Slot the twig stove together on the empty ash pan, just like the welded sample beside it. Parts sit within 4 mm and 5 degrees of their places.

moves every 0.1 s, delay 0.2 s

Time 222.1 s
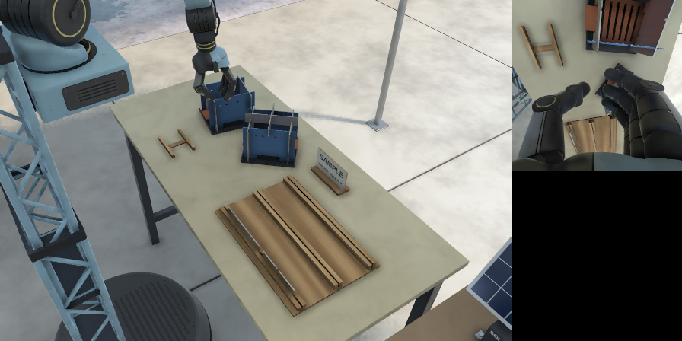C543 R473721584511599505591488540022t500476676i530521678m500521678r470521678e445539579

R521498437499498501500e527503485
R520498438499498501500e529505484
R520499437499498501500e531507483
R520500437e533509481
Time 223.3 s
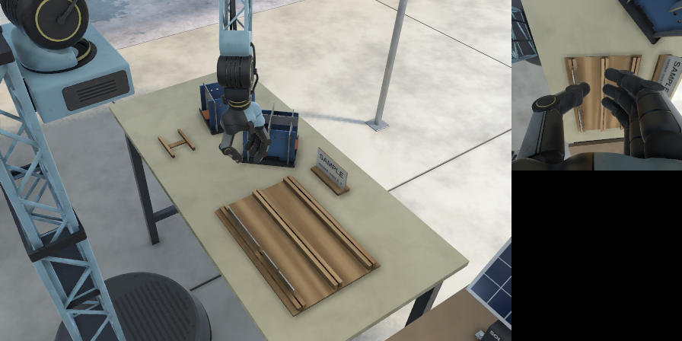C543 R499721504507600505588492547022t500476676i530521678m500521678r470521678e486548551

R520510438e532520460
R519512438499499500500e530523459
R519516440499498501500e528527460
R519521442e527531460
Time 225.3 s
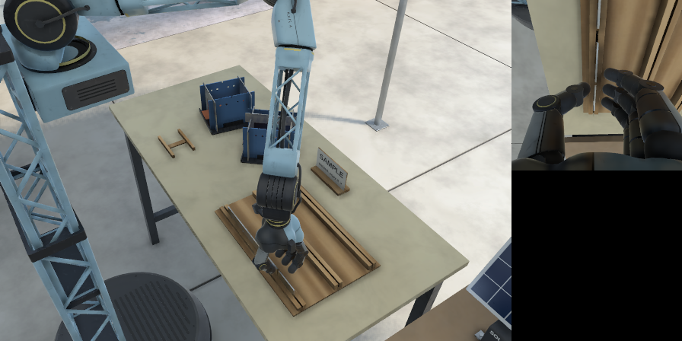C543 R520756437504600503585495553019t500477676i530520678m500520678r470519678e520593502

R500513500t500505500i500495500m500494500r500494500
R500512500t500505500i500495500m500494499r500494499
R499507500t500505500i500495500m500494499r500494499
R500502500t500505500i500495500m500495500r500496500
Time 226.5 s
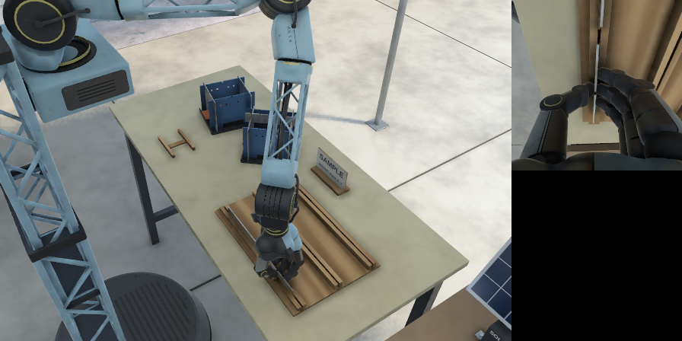C543 R520764437505600503584494553000t500487675i530508677m500507677r470507677e521600501

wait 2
R501491501
R501481501e499483503
R501467502e497472508
R499458505e495463510
R497450512e492453513
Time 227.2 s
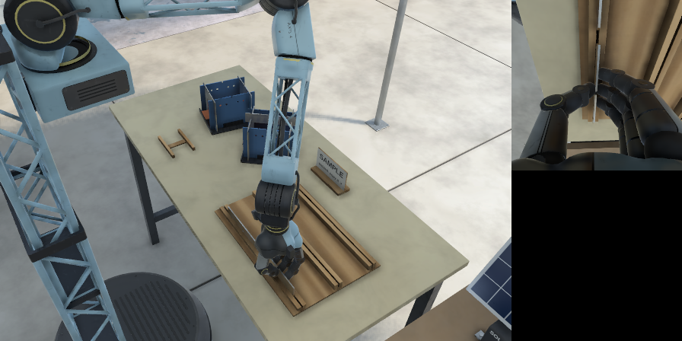C543 R520761437505600503584494553000t500488675i530508677m500508677r470507677e520597502

R496446520501501500500e488447519
R493449530e483448527
R491455540500502501500
R489463547500502501500
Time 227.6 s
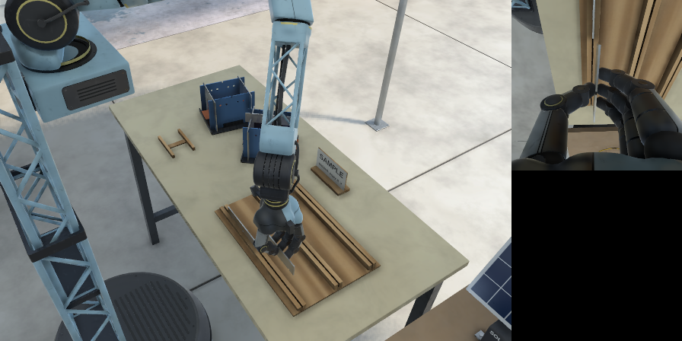C543 R519740442506600503585493553000t500488675i530508677m500508677r470507677e517578508

R488470552501502500500
R488478555e474468538
R487483558500501500500
R487488560500502500500
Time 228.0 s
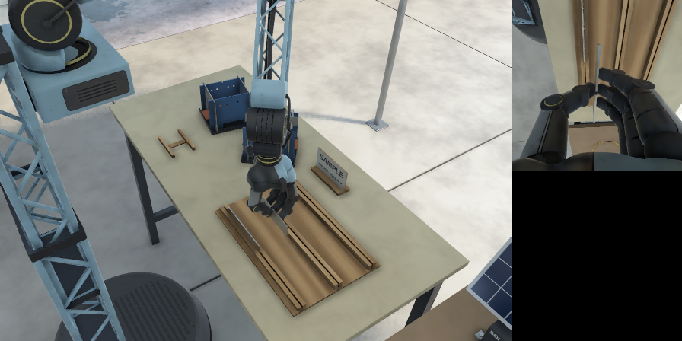C543 R515724460506600503586493550000t500488675i530508677m500508677r470507677e507559522

R487490559501502500500e471478534
R486492558501502500500e470481533
R486494559e470482531
R487495560501501500500m500488495r500487494e470484528
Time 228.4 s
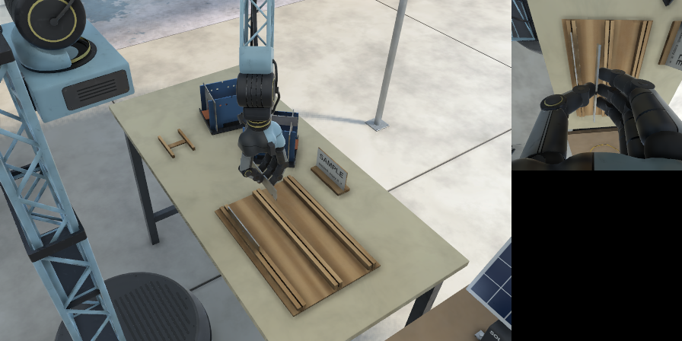C543 R510718485507600503587492548000t500488675i530508677m500508677r470507677e495548538

R486497560501502500500e470485526
R486498559e471486523
R487498559501502500500e472487521
R487498560
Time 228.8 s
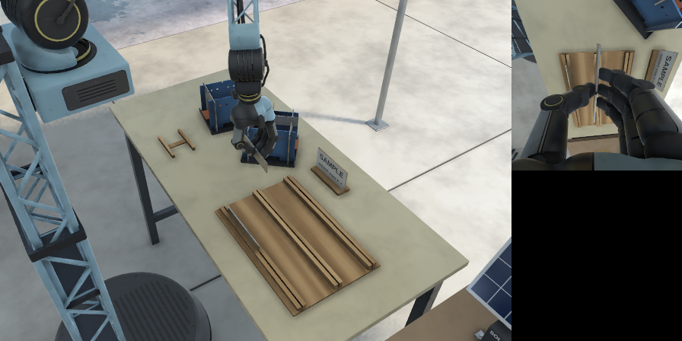C543 R504716511507600504589492546000t500488675i530508677m500508677r470507677e481541551

R486499560500502500500
R487500559
R487500559501502500500
R486500559e485495510
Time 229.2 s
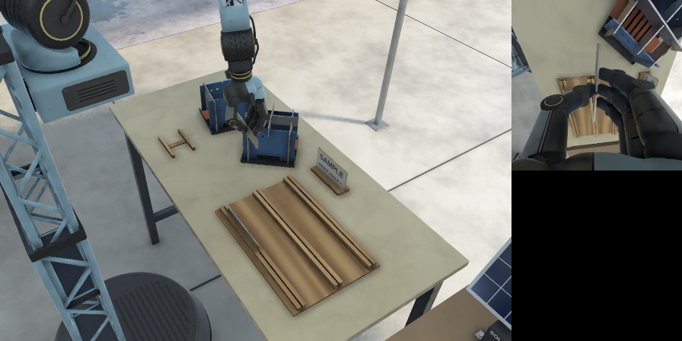C543 R498716536508600504590491543000t500488675i530508677m500508677r470507677e470536559

R487500560501502499500e488497509
R487501560e494499504
R487502559501502500500
R487502559
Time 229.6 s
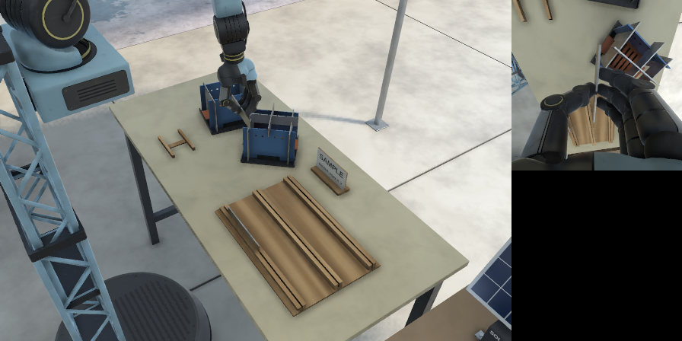C543 R492716562509600504591490541000t500488675i530509677m500508677r470507677e464534562

R487502559501501500500
R486504559501502499500
R486506559
R486509559501501500500e502520514
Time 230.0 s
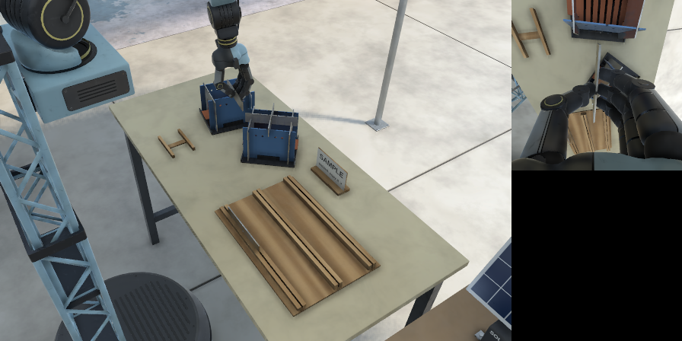C543 R487717587509600504592490539000t500488675i530509677m500508677r470507677e466536563

R488511557501501500500e503524515
R490515551
R490518543
R493520527
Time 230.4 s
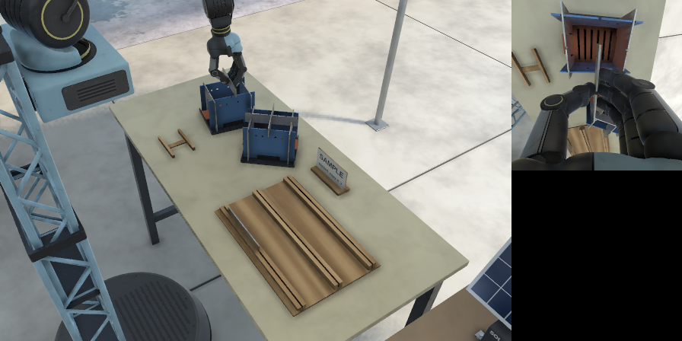C543 R481721612510599504593489536000t500488675i530509677m500508677r470507677e466544569

R497519511
R500511502
hold
hold
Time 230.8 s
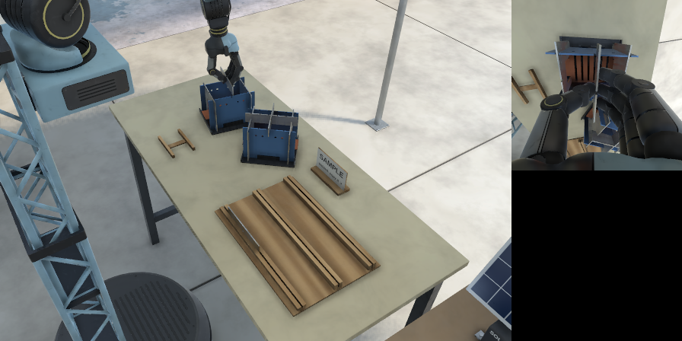C543 R478730625510599504593490536000t500488675i530509677m500508677r470507677e465555576

hold
R500500499
R500501498499499501500
R499502498
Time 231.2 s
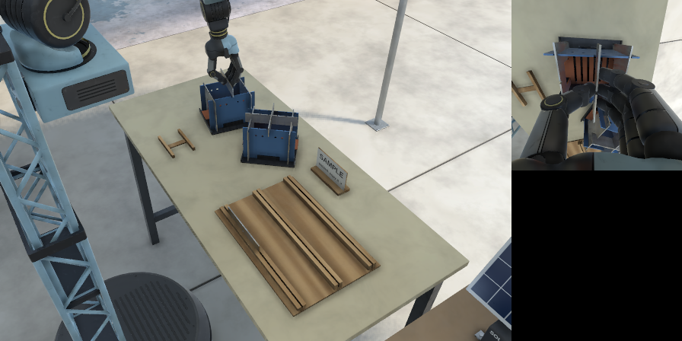C543 R478730625510599505593489536000t500488675i530509677m500508677r470507677e464555576

R500504498499499501500
R500506499
R500506499
R500505500
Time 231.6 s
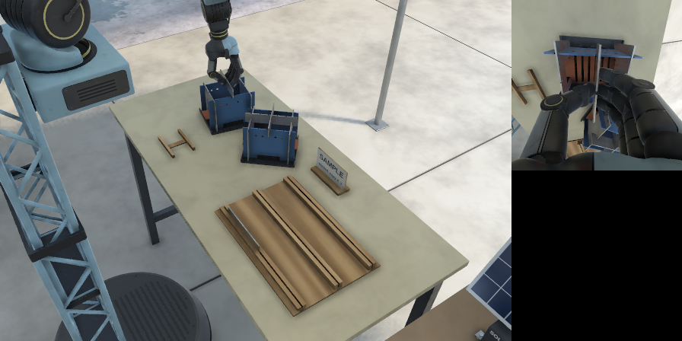C543 R478731624509600503592491538000t500488675i530509677m500508677r470507677e466557576

R500505500
R500505500
R500505500
R500505500
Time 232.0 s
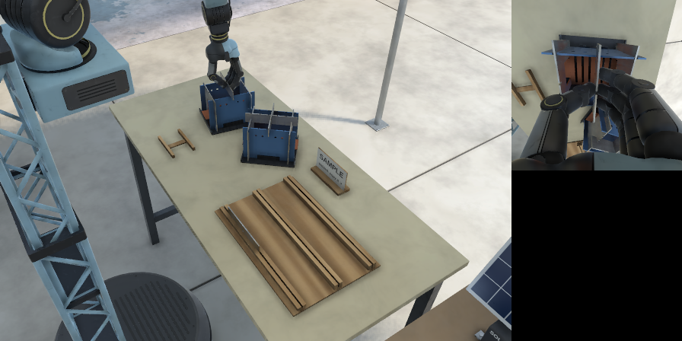C543 R478734624509600503592491538000t500488675i530509677m500508677r470507677e467559577

R500505499
R500505499
hold
hold
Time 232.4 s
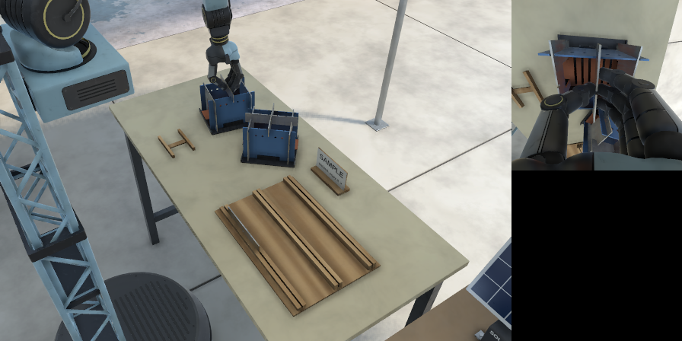C543 R478736624509600503592491538000t500488675i530509677m500508677r470507677e466561578

Rt500517492i500492497m500490496r500490496
R500502499t500506498i500497499m500497499r500496499
Rt500499500i500501500m500501500r500501500
hold
Ri500501500m500501500r500501500
R500499500t500500499i500501500m500501500r500501500
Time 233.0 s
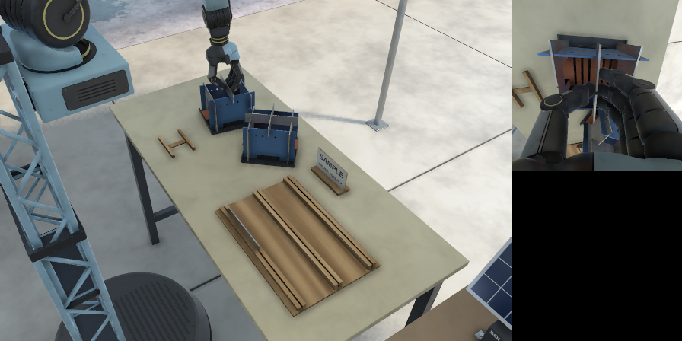C543 R478736624509600503592491538000t500487676i530509678m500509678r470508678e466561578

R500489500t500497500i500503500m500503500r500503500
R500478497t500493500i500507500m500509500r500509500e503482489
R502470483t500489500i500510500m500511500r500511500e504471482
R506468466t500492500
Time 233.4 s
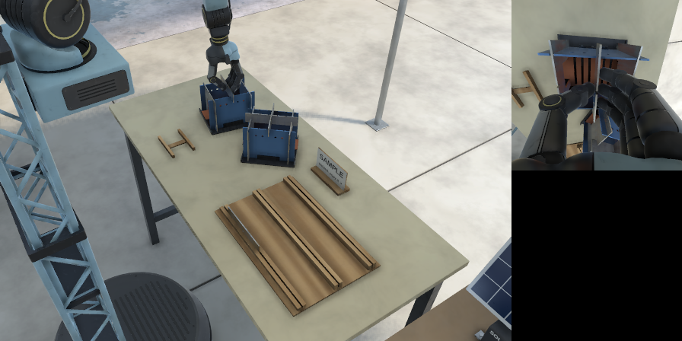C543 R478735624509600503592491538002t500485675i530511678m500511678r470510678e466560577

R509477449t500496500
R510490439499499501500
R510499434499498501500
R511500433499497501500
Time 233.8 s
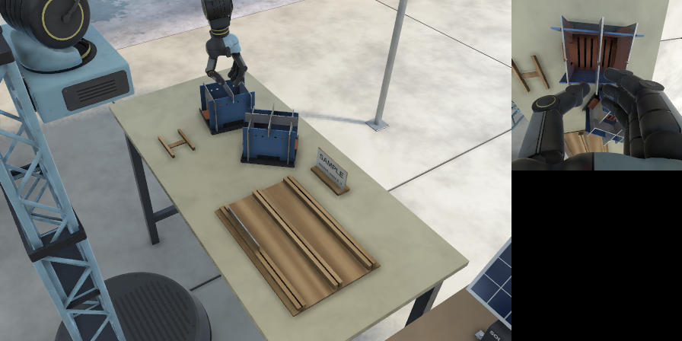C543 R480723612509600504592490538022t500476675i530521678m500521678r470521678e466546570

R509500432
R510500433499498500500e487496508
R510501433499498500500e488502511
R511501433499498501500e494507510
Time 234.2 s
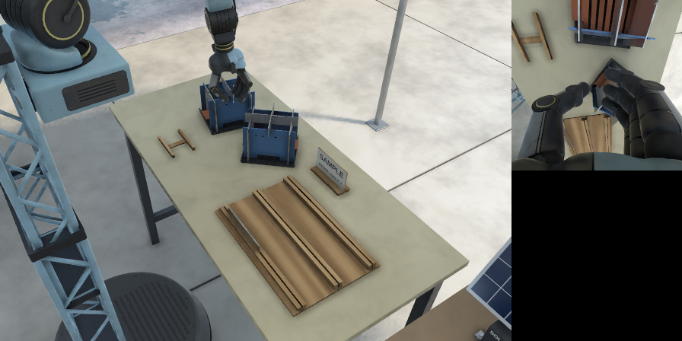C543 R484723583508600504591492541022t500476675i530521678m500522678r470521678e464540568

R511500433499498501500e501510506
R511500433499498500500
R510501433499498500500
R511502433499498500500e522519494
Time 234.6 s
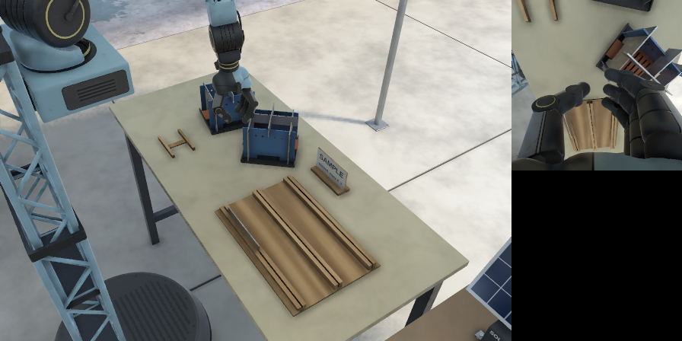C543 R489723555506600504589493544022t500476675i530521678m500522678r470521678e461542571

R511504433499498500500e527523492
R511506433499498500500e531526489
R510509433499498501500e536530484
R510512434500498501500e539534480
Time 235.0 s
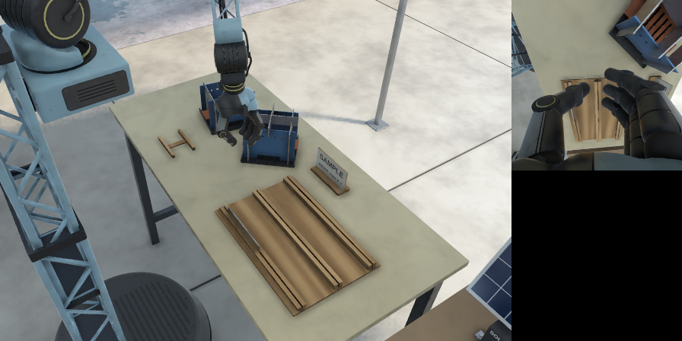C543 R493724526506600503588493547022t500476675i530521678m500522678r470521678e470550569

R511517436500498500500e540539477
R510522437499498500500e540544474
R509528440499498500500e539548471
R509533443500498500500e537553468
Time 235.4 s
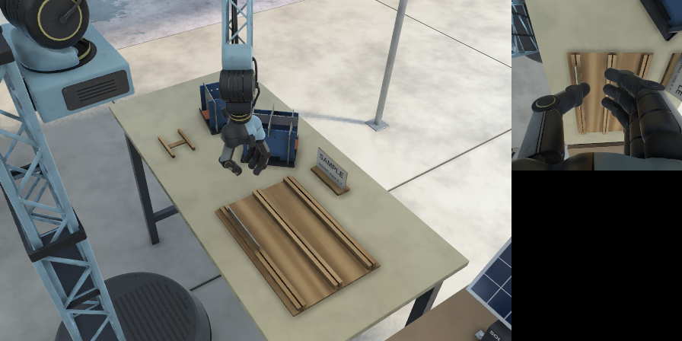C543 R498729498505600504586494550022t500476675i530521678m500522678r470521678e487564561

R508538446e533556467
R507540452499499500500e527553468
R505537468e517545477
R502530484e508534489
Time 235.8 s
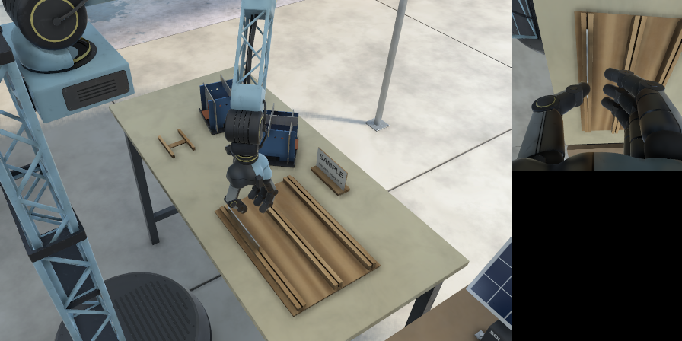C543 R502743474504600504585495552022t500476675i530521678m500522678r470521678e503586547

R500517495e503521497
R500506499
hold
hold
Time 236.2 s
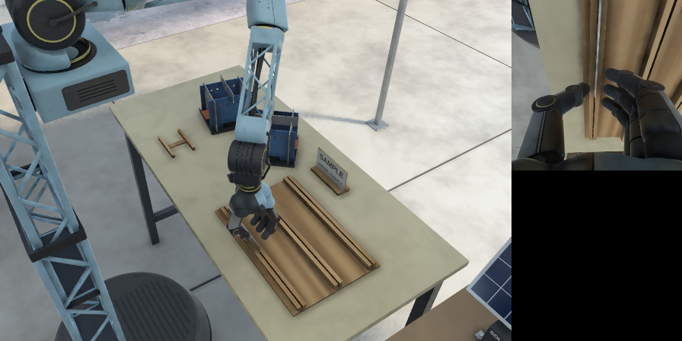C543 R503756464504600503585495553022t500476675i530521678m500522678r470521678e508601540

hold
hold
R499500501
hold
R500500501
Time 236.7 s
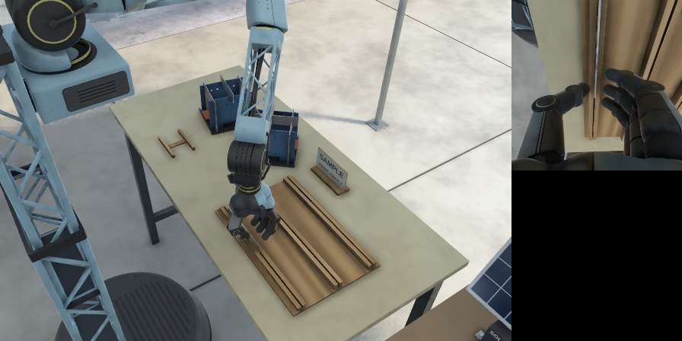C543 R503756464504600503585495553022t500476675i530521678m500522678r470521678e508601540

hold
hold
hold
R500505500t500503500i500497500m500497500r500497500
R500510499501501499500t500504500i500496500m500496500r500496500
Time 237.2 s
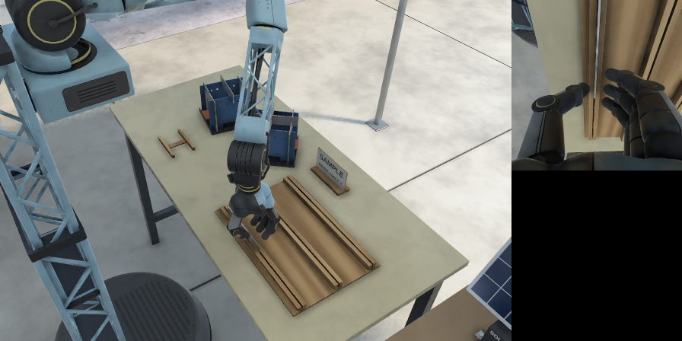C543 R503756465504600503585495553022t500476675i530521678m500522678r470521678e508601540

R500513499i500496500m500496500r500496500
R500513500t500504500i500496500m500496500r500496500
R500513500t500504500i500496500m500496500r500496500
R499512500t500504500i500496500m500496500r500496500
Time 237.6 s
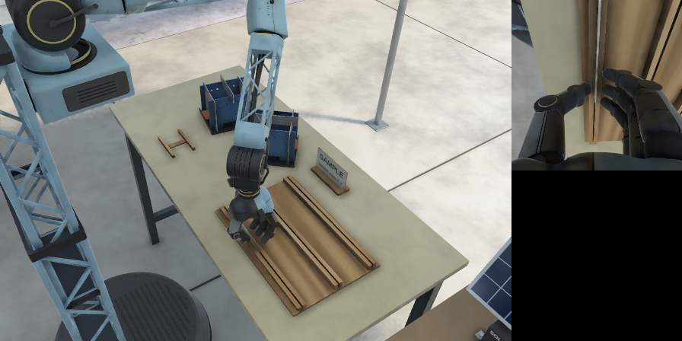C543 R503760464505600503585494552015t500479675i530518678m500518678r470517678e508604539

R500507499t500504500i500496500m500495500r500496500
R501502500t500504500i500496500m500495500r500496500
Rt500504500i500496500m500495500r500496500
Rt500504500i500496500m500495500r500496500
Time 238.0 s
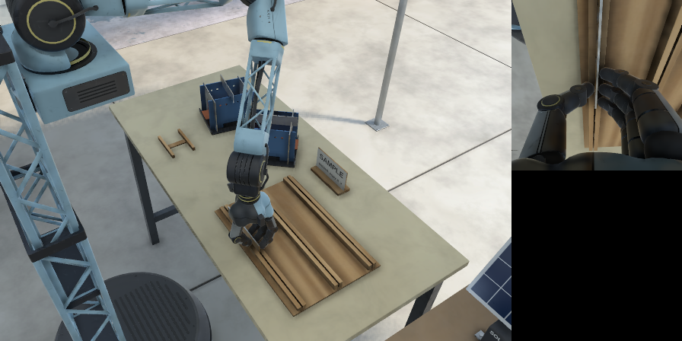C543 R503764464505600503585494552006t500484675i530513678m500513678r470513678e509608538

Rt500499500i500496500m500496500r500495500
R500500500t500504498i500499499m500498499r500498499
Rt500514493i500495497m500494497r500494497
Rt500524488i500490495m500490495r500491495
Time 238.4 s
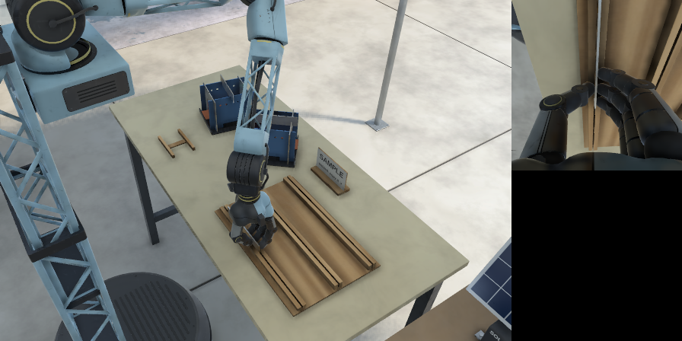C543 R503764464505600503585494552001t500485676i530509678m500509678r470509678e509608538

Rt500525487i500489495m500489494r500489495
Rm500488495
Rr500489495
hold
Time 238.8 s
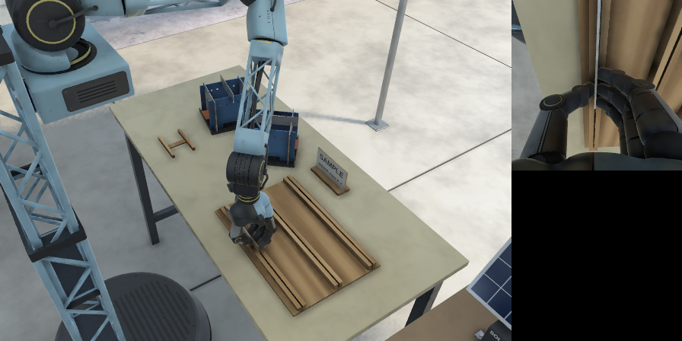C543 R503764464505600503585494552000t500487675i530508677m500508677r470508677e509608538

R501498501
R501490501500500500500e498492505
R501480501e498483505
R500467505500499500500e497471509
R498458512500497500500e492461512
R498453524500494500500e484452523
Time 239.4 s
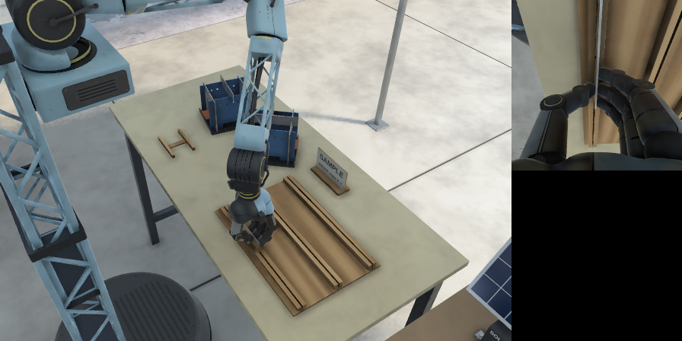C543 R503760465505600503585494552000t500488675i530508677m500508678r470508677e508605540

R498452535500491500500e476449530
R497455543501488500500e470450534
R496459548501485500500e465453534
R496466551501484501500e461457535
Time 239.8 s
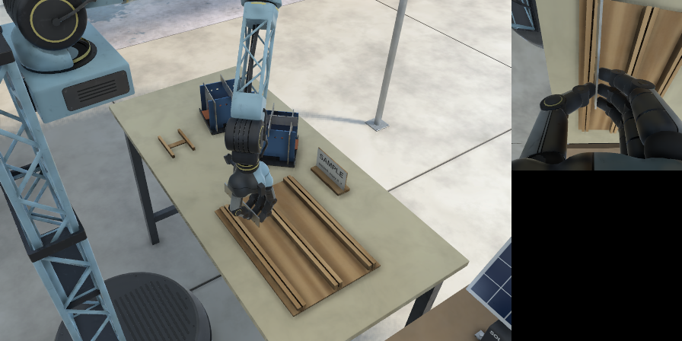C543 R503741474506600503580494559000t500488675i530508677m500508678r470508677e501586549

R496471555500484501500
R495478558500483500500
R495482560501483500500e457470528
R495487561501484500500e458475525
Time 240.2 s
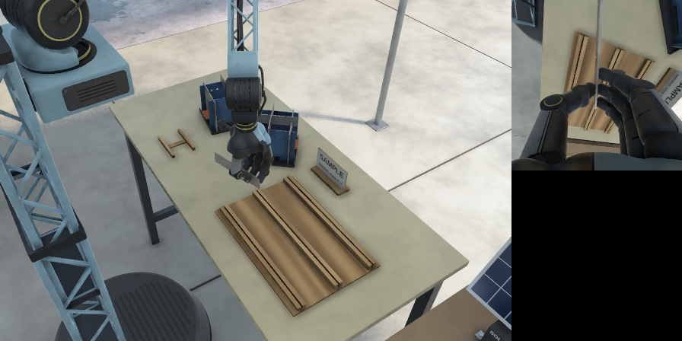C543 R501726496505600505565493576000t500488675i530508677m500508678r470508677e484568564

R496490562501484500500e460477521
R495493562501484500500e462481518
R495494563501484500500e464484515
R495496562501484501500e467488514
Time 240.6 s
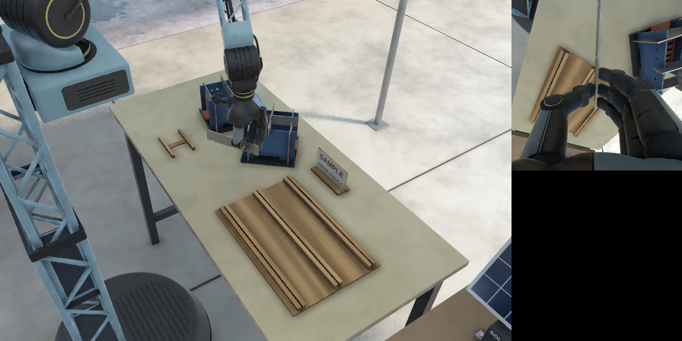C543 R499720522504600506544493589000t500488675i530508677m500508678r470508677e466556576

R495498563502484501500
R496500562502484500500
R496499562501484500500e472496512
R495499562501484500500
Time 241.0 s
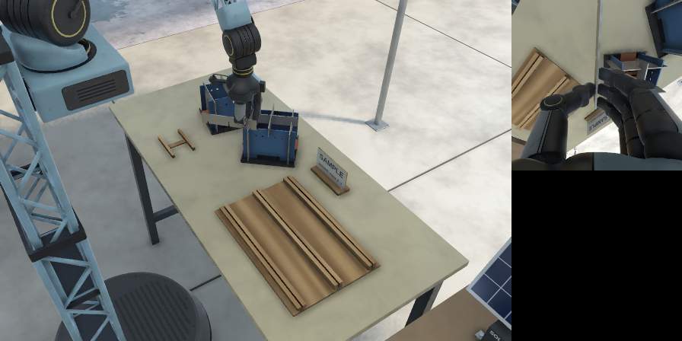C543 R496718549501600508522491597000t500488675i530508677m500508678r470508677e451550582

R495499563501484500500m500487494
R496500562501484500500
R496500562501484500500
R495499562502484500500e475511514
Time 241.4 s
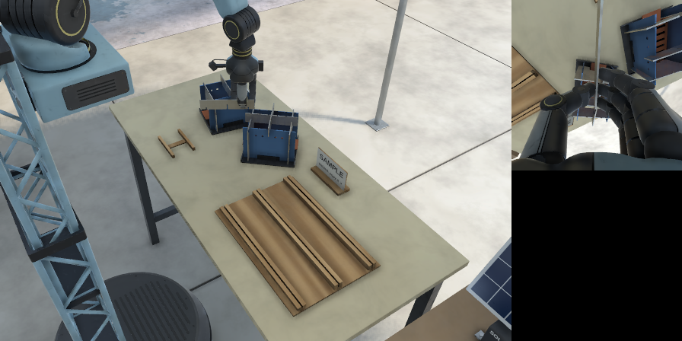C543 R494718575500600509498491600000t500488675i530508677m500508678r470508677e440550587

R495499563502484500500e475514514
R495500562501486500500e478516513
R496501561501490500500e482517512
R496505556501494500500e485521512
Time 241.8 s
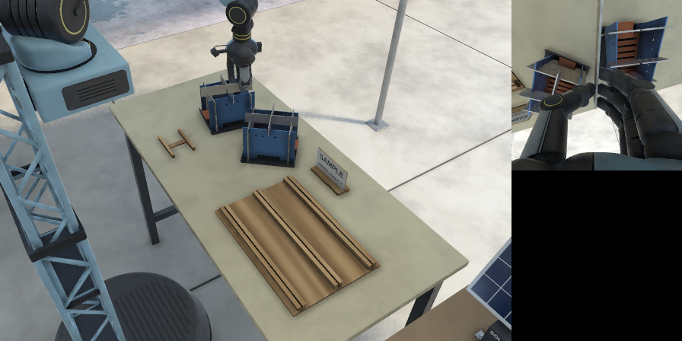C543 R492718602497599510475489596000t500488675i530508677m500508678r470508677e429554593

R496509548501497500500e489523511
R497515531e496521508
R499517515e502517505
R500511503501500500500e504510502
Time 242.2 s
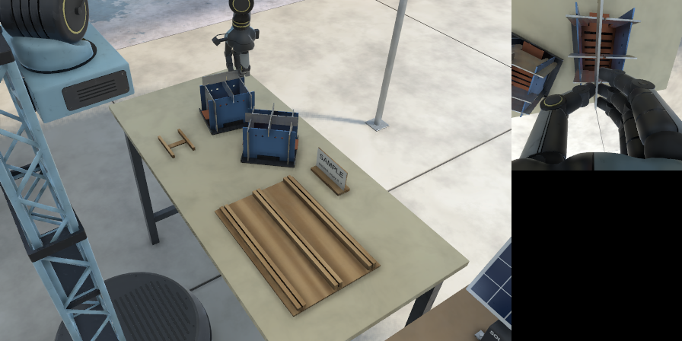C543 R490721626496599510464489593000t500488675i530508677m500508678r470508677e421564598

R500503500e503502500
Re503498499
hold
hold
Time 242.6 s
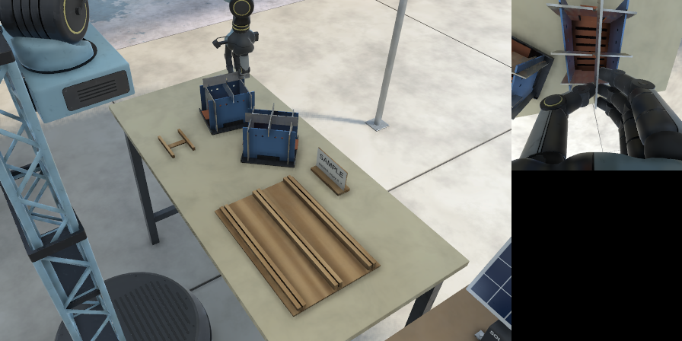C543 R490726630496599510464489593000t500488675i530508677m500508678r470508677e422568600

R501500498499499501500
R501501497498499502500
R501503497
R500505498
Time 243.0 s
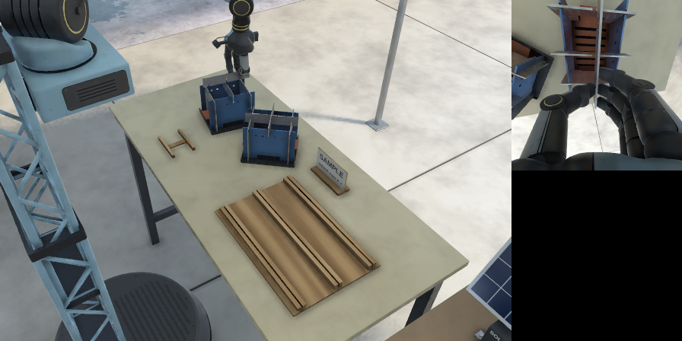C543 R490726630496599510463489592000t500488675i530508677m500508678r470508677e422568600

R499505499
R500505500
R501505500
R501506499
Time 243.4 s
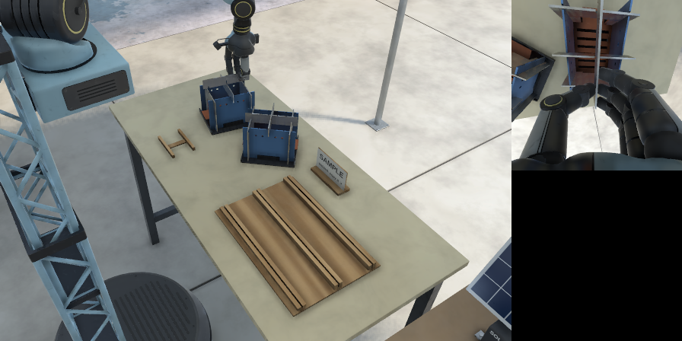C543 R490728629494599509463490592000t500488675i530508677m500508678r470508677e423570600

R500505499
R500505500
R500505500
R500505500
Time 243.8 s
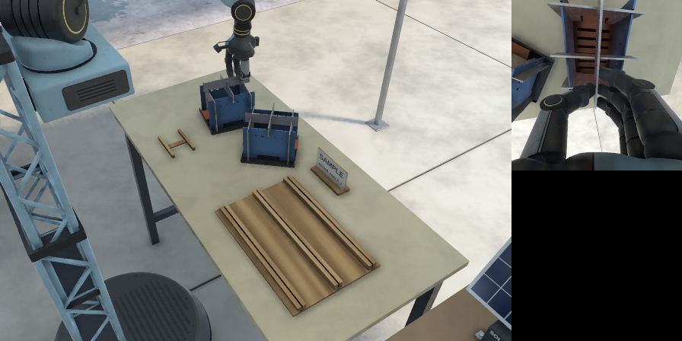C543 R490730629494599509463490592000t500488675i530508677m500508678r470508677e424572601

R500505500
R500505499
R500505499
R500505499
